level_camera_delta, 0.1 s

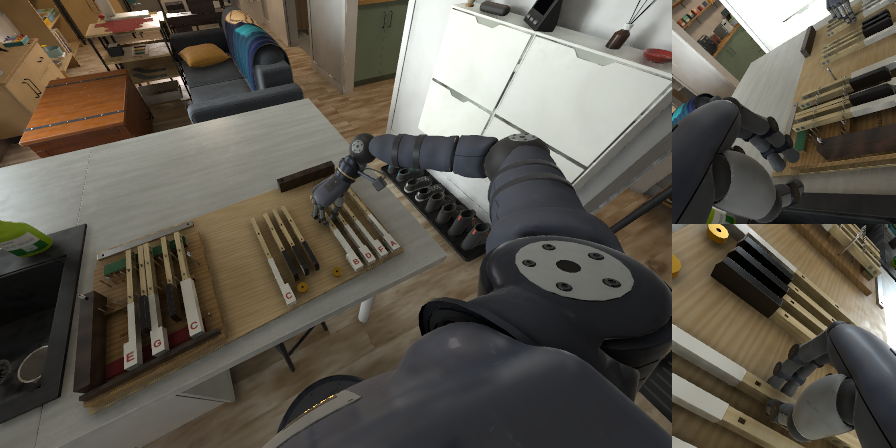R -21 559 455, -3 100 -1, -87 -3 -48, 7, tips 15 36 124, 23 57 126, 6 58 125, -10 40 60, -21 40 54. L -627 368 73, 17 96 24, -55 29 -78, 14, tips 15 -32 124, 23 -61 125, 6 -61 125, -10 -40 66, -21 -39 59. Base. Camera 1500, 0 79 62, 100 0 0

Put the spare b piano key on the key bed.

R499494500500500500493t502514495i499494498m499494497r500501498l500500499 L500500500500500500499t500499500i500500500m500500500r500500500l501500500 B500500500
